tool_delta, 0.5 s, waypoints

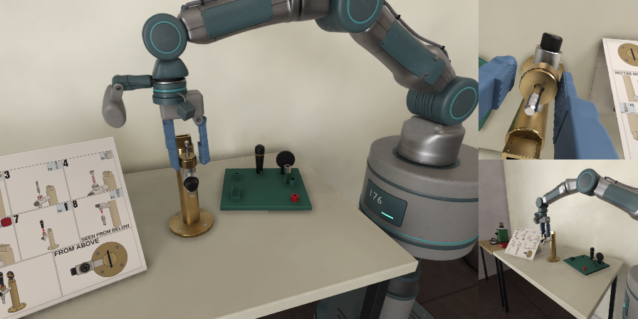R -134 269 551, 0 100 0, -96 0 -28, 45. Base. Camera 497, -1 43 90, 100 2 0

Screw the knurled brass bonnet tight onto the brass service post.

R518488500500500374500 B500500500
